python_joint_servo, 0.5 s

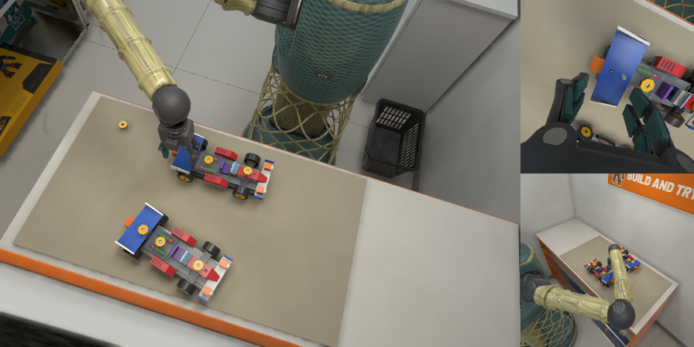R joints 133 67 50 124 -77 -81 47, 590 -346 138, 1 0 -100, -6 100 0, 66. Torso joints 603. Base. Camera 1020 -96 1083, -42 -1 -91, -26 96 11
arm.servo_j([2.322, 1.167, 0.869, 2.161, -1.351, -1.418, 0.819])
arm.gripper.move(0.066)
torso.move(0.603)
base.move(0.000, 0.000, 0.000)

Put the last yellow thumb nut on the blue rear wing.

arm.servo_j([2.411, 1.358, 0.839, 2.159, -1.392, -1.559, 0.286])
arm.gripper.move(0.055)
